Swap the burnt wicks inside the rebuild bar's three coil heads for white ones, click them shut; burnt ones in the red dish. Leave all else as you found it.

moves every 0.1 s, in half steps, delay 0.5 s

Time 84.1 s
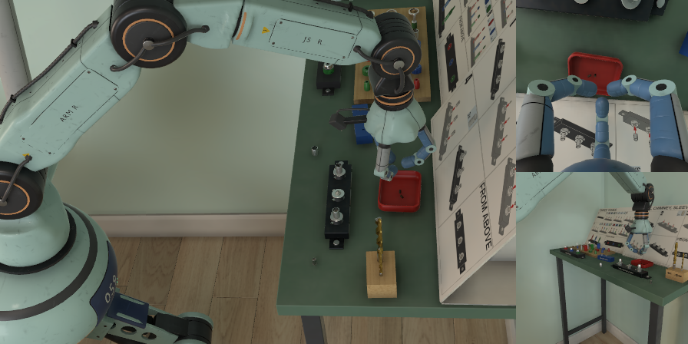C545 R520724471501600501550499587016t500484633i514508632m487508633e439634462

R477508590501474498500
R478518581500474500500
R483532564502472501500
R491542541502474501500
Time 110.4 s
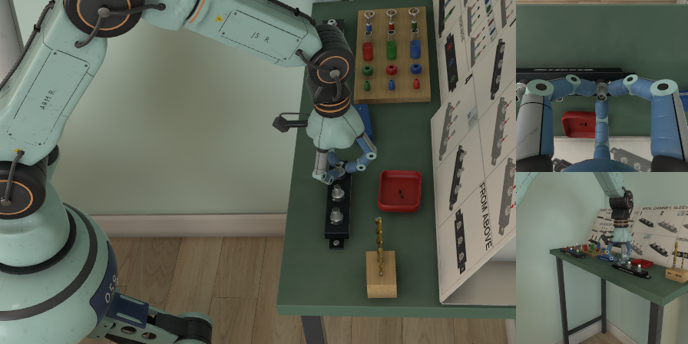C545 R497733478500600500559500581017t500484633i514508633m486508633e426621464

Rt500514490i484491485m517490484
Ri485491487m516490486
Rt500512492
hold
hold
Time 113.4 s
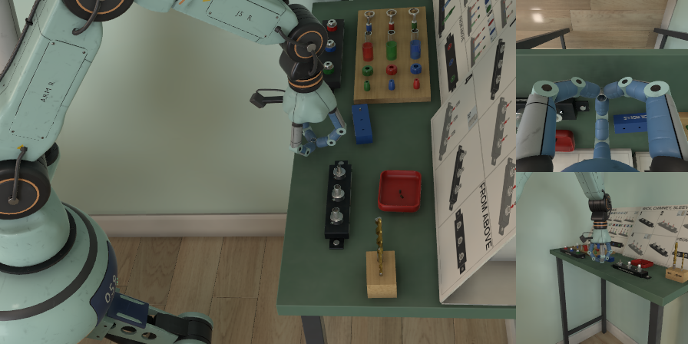C545 R486735497500600500559500581006t500488632i509506632m491505632e422619471

R500502500
Rt500516488i481487480m520487480
Rt500517487i480486479m521486479
Rt500513491i484489485m516489485
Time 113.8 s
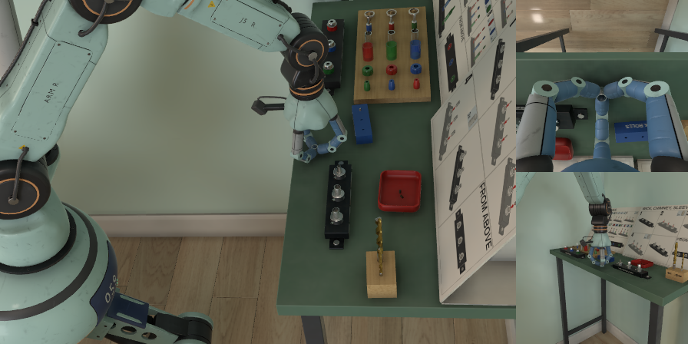C545 R486739497500600500559500581006t500488632i509506632m491505632e424621472

Rt500505497i494496496m506496496
Rt500499500i501500500m499500500
Rt500497500i503502500m497502500
Rt500495500i504502500m496502500
Rt500495500i505503500m494503500
Rt500497500i503502500m496502500
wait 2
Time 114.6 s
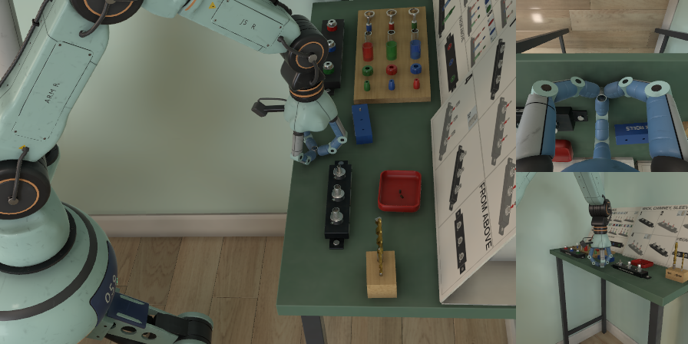C545 R486740497500600500559500581009t500487632i511506632m490506633e425621472

hold
hold
hold
R500498500
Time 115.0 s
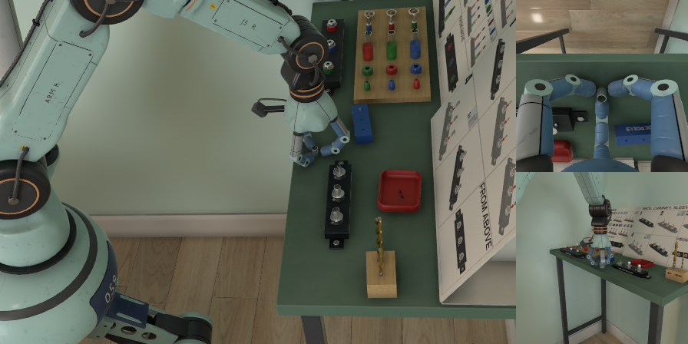C545 R486740497500600500559500581020t500482632i515509632m485509632e425621472

R500490500
R500478500
R500464500
R499452497
R503446490
R512446479
R523460458
R530476441
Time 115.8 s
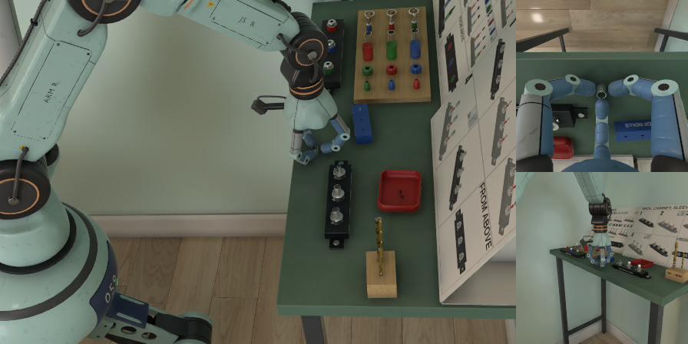C545 R486737497500600500559500581020t500482632i515509632m485509632e423620472

R533492436
R532506438
R525518452
R516528468
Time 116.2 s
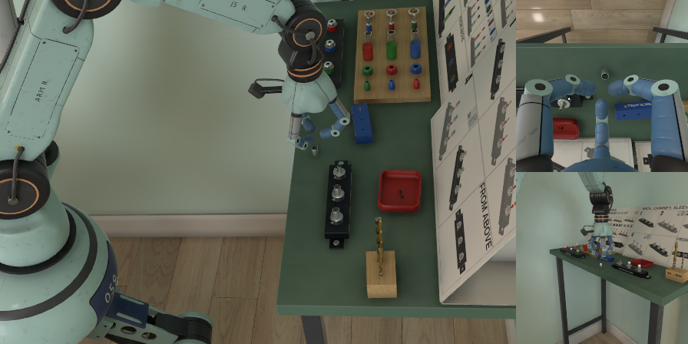C545 R488726495500600500559500581020t500482632i515509632m485509632e419616469

R509532484
R505532496
R500526500
R500516500
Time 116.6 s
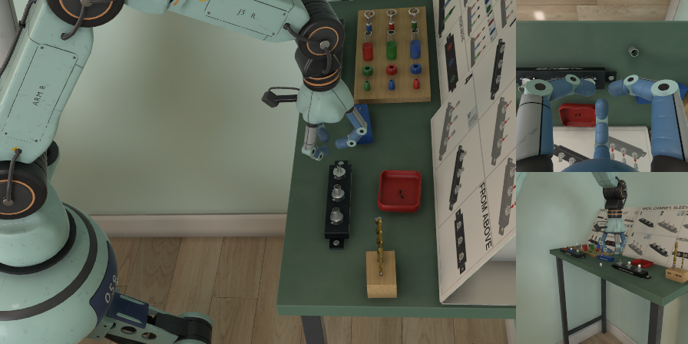C545 R494724482500600501559500581020t500482632i515509632m485509632e421617465

R500508500
hold
hold
Rt500505500i496497500m504498500
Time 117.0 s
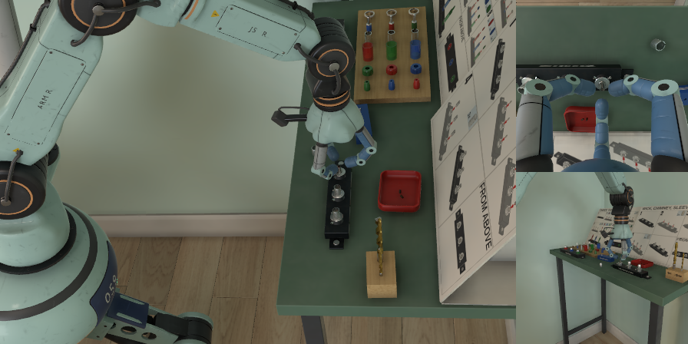C545 R497730478500600500559500581020t500482632i515509632m485509632e425620464

hold
Rt500505500m504498500
Rt500504500i496498500m504497500
Rt500504500i496498500m504497500
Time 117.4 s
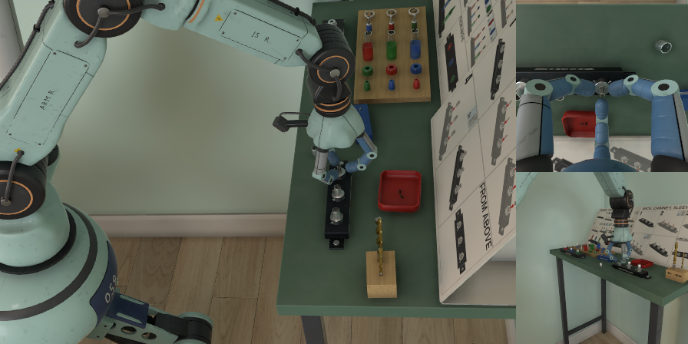C545 R497733478500600500559500581020t500482632i515509632m485509632e426621464

Rt500504500i496498500m504498500
Rt500499500i500499500m505498500
Ri501500500m502499500
Rt500507495i491494493m508495493
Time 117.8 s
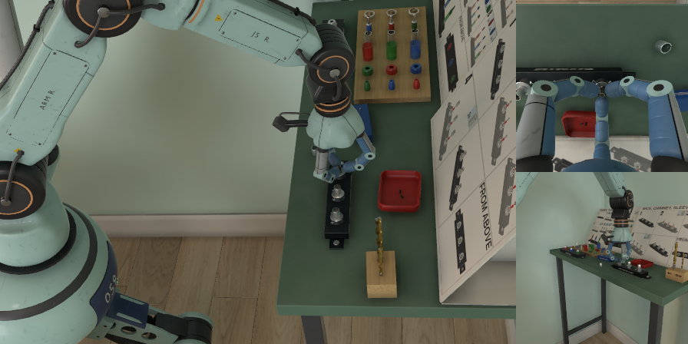C545 R497733478500600500559500581010t500488632i511507632m488507633e426621464

Rt500513491i484491486m515492485
Rt500511493i485492488m514492488
Rt500512492i484490486m515492487
hold
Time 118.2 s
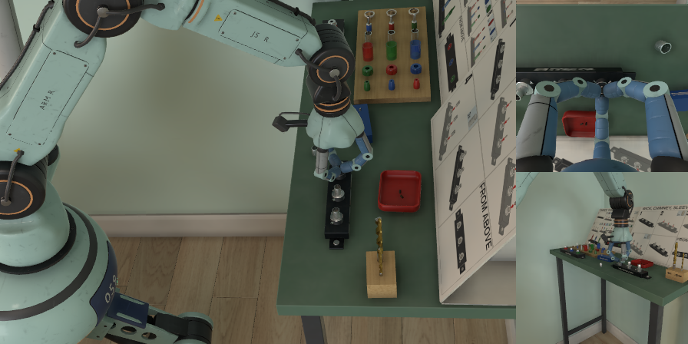C545 R497732478500600500559500581005t500489633i510505633m492504633e426621464

hold
R499496502
R499492502
R500490500
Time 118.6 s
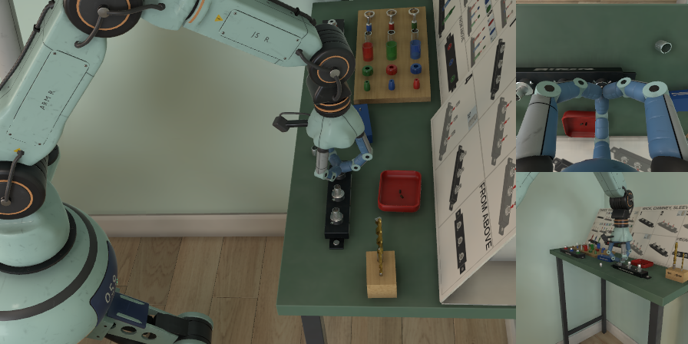C545 R497733478500600500559500581002t500491632i508505632m494504632e426621464

R500488500
R500480500
R502472501
R510470506t500512491
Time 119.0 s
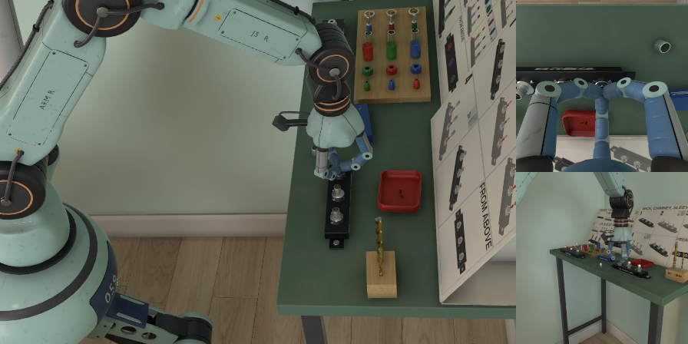C545 R497732478500600500559500581001t500491632i508505632m493504632e426621464

R523474513
R542480523
R559488533
R569496536i483489484m516491486
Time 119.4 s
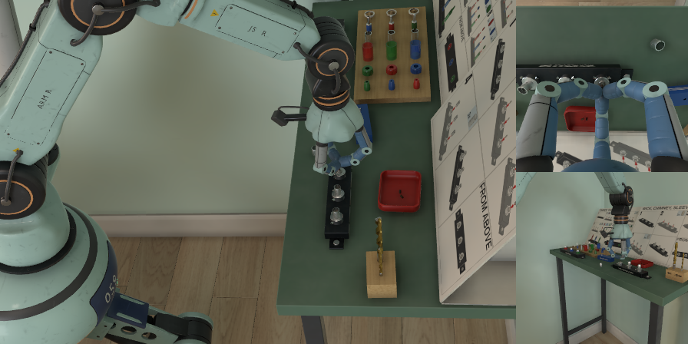C545 R497728478500600500559500581001t500491632i508505632m494504632e424620464

R573500538t500514489i481488482m518490484
R572508540i481489482m517491484
R565518536
R550534526t500516487i479487479m519489481
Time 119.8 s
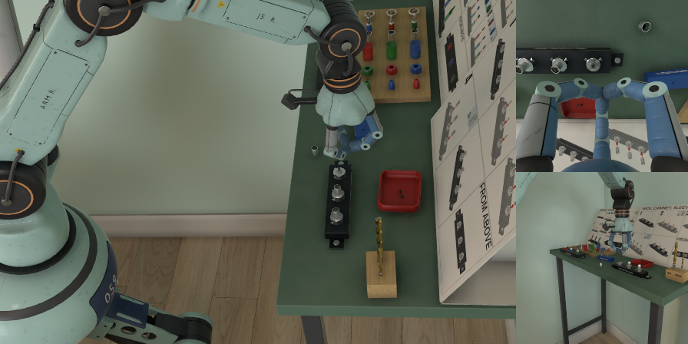C545 R503723482500600500559500581001t500491632i508505632m494504632e426621465

R532546516t500516486i478487477m520489479
R516548509
R505542503t500513490i481488483m517491485
R500528500t500512491i483490485m515492487
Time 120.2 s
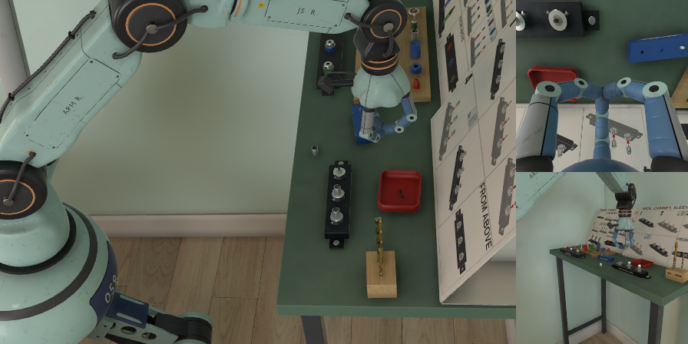C545 R519724490499600500559500581001t500491632i508505632m494504632e437633470

hold
hold
hold
R500512500
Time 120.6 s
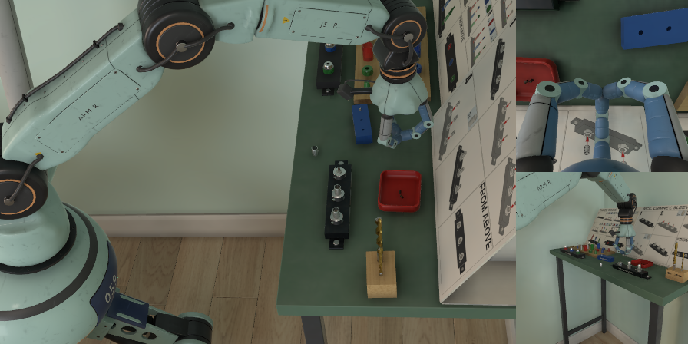C545 R525733493500600500559500581001t500491632i508505632m494504632e444644473

R500526500
R500524500
R500514500
hold
Rt500513490i482489483m516492487
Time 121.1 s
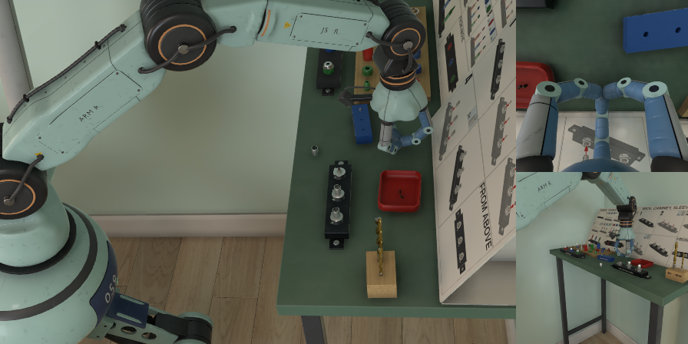C545 R525736493500600500559500581001t500491632i508505632m494504632e445645473

Rt500512491i483489485m515493488
Rt500513489i481488482m517492485
Rt500511492i484490486m514493489
Rt500504498i494496496m505497497
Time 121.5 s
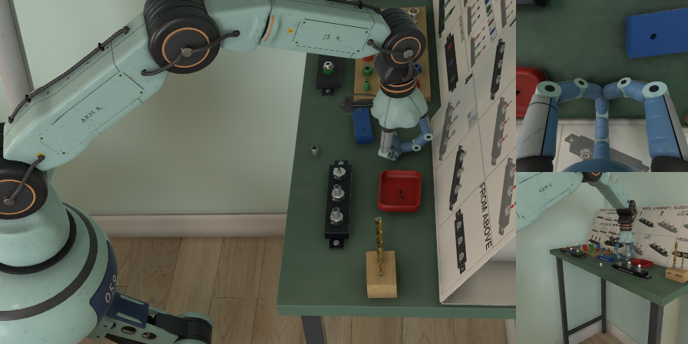C545 R525740493500600500559500581001t500491632i508505632m494504632e446646473

Rt500499500i501500500m499500500
R500500500t500497500i503502500m497502500
R500500500t500495500i504502500m496503500
Rt500494500i505503500m493504500
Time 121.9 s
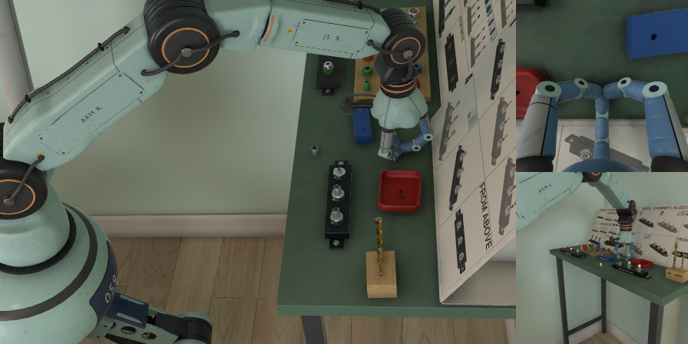C545 R525740493500600500559500581001t500491632i508505632m494504632e446646473

Ri503501500m495503500
Rt500498500m497501500
hold
hold
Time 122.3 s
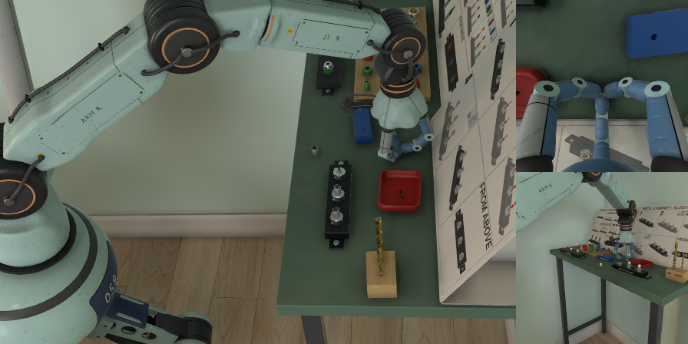C545 R525740493500600500559500581006t500489632i510507632m492505632e446646473

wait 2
R500498500
R500490500
R500478500
R500464500
R498452499
R489444496
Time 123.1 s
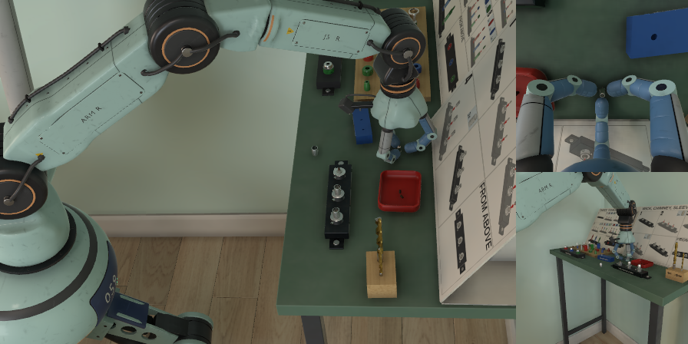C545 R525740493500600500559500581016t500484632i514508632m486508632e446646473

R475446488
R456460476
R441474467
R432486462
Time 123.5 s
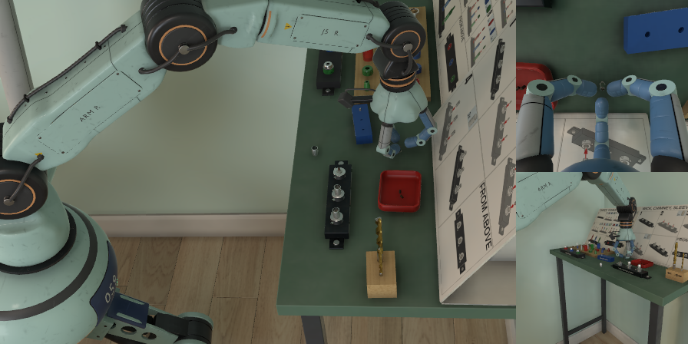C545 R525735493500600500559500581016t500484632i514508632m486508632e445645473

R428496460
R429506463
R433512465
R451520473
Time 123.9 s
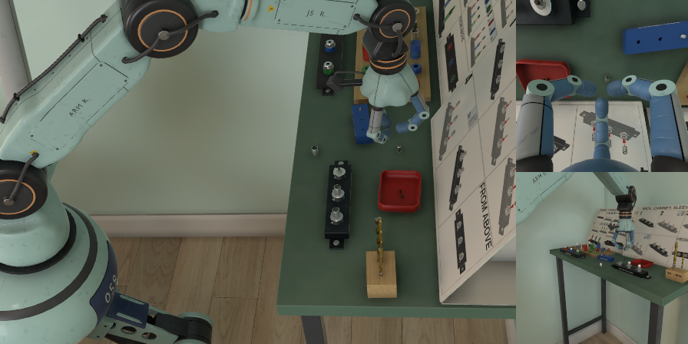C545 R520725490500600500559499581016t500484632i514508632m486508632e439635471

R469526482
R486530492
R497532498
R500524500
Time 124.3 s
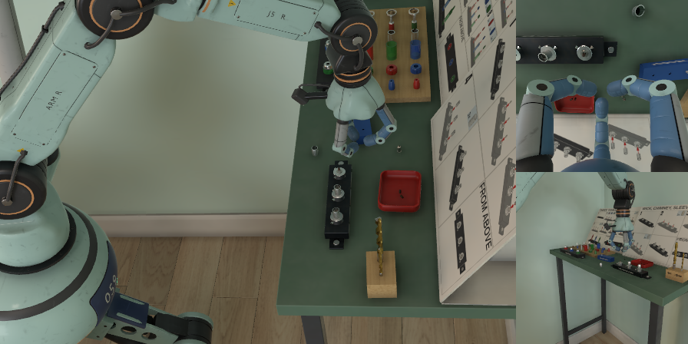C545 R504723482501600500559499581016t500484632i514508632m486508632e427622466

R500514500
R500506500
hold
Rt500505500i496498500m504498500
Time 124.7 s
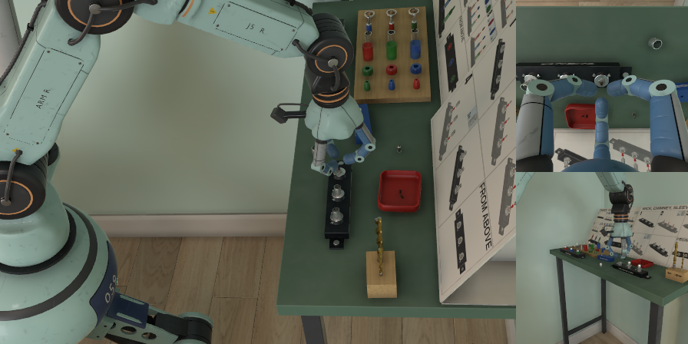C545 R497729478500600500559499581016t500484632i514508632m486508632e424619464

hold
Rt500505500i496498500m504498500
Rt500504500i496497500m504498500
Rt500504500i496497500m504498500
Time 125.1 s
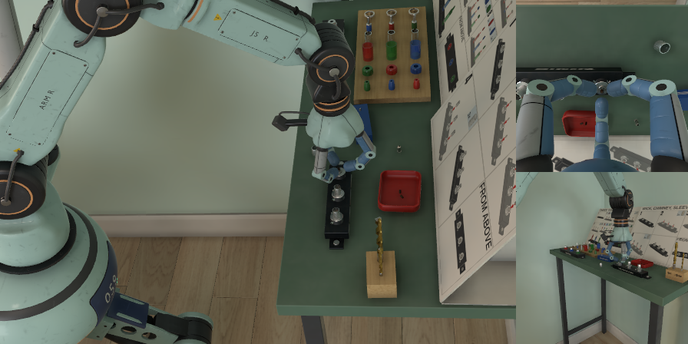C545 R497732478500600500559500581016t500484632i514508632m486508632e426621464

Rt500504500i496497500m504498500
Rt500504500i495498500m504498500
Rt500500499i498499498m501499498
Rt500502497i496498495m504497496
